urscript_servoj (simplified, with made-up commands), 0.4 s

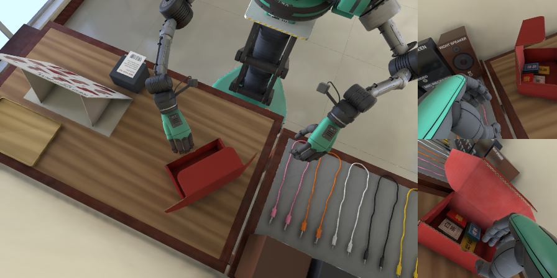R joints 69 28 -50 63 81 -55 -36, 687 -119 147, 18 14 -97, 60 77 22, 33, tips 15 22 124, 21 69 125, 4 70 125, -12 69 122, -28 71 109. L joints 53 61 -37 110 63 -65 46, 562 220 214, 7 -35 -93, -100 -3 -6, 43, tips 15 -18 124, 21 -75 125, 4 -76 125, -12 -77 122, -28 -79 109. Torso joints 246. Base. Camera 921 49 975, -32 -11 -94, -41 91 3
right: servoj([1.2094, 0.4942, -0.8728, 1.0927, 1.4050, -0.9640, -0.6260])
right: rq_move(168)
right: set_thumb([0.015, 0.022, 0.124])
right: set_index([0.021, 0.069, 0.125])
right: set_middle([0.004, 0.070, 0.125])
right: set_ring([-0.012, 0.069, 0.122])
right: set_little([-0.028, 0.071, 0.109])
left: servoj([0.9281, 1.0574, -0.6538, 1.9150, 1.0944, -1.1264, 0.8020])
left: rq_move(141)
left: set_thumb([0.015, -0.018, 0.124])
left: set_index([0.021, -0.075, 0.125])
left: set_middle([0.004, -0.076, 0.125])
left: set_ring([-0.012, -0.077, 0.122])
left: set_little([-0.028, -0.079, 0.109])
set_torso([0.246])
set_base([0.000, 0.000, 0.0000])

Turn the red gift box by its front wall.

right: servoj([1.2281, 0.3598, -0.8730, 0.8519, 1.4217, -0.9267, -0.7945])
right: rq_move(180)
right: set_thumb([0.015, 0.025, 0.124])
right: set_index([0.021, 0.067, 0.125])
right: set_middle([0.004, 0.068, 0.125])
left: servoj([0.9214, 1.0621, -0.6374, 1.8827, 1.1298, -1.1065, 0.7873])
left: set_thumb([0.015, -0.017, 0.124])
left: set_little([-0.028, -0.078, 0.109])
set_base([0.000, 0.000, 0.0002])
